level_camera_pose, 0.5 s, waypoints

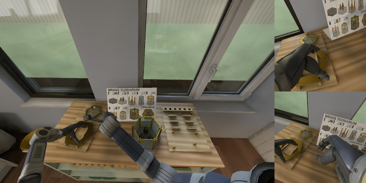R -209 562 345, -45 89 3, 6 -1 100, 20, tips 15 29 124, 24 64 125, 6 64 125, -10 40 66, -21 39 60. L -395 711 355, 45 89 -2, -5 0 -100, 96, tips 15 12 123, 21 -106 124, 4 -106 125, -13 -107 122, -28 -104 102. Base. Camera 802, 0 65 76, 100 0 0
R448641336455589503506499600020t500500500i500500500m500500500r500500500l500500500 L401678339545589498495500400096t500500500i500500500m500500500r500500500l500500500 B500500500

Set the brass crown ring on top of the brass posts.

B520626459
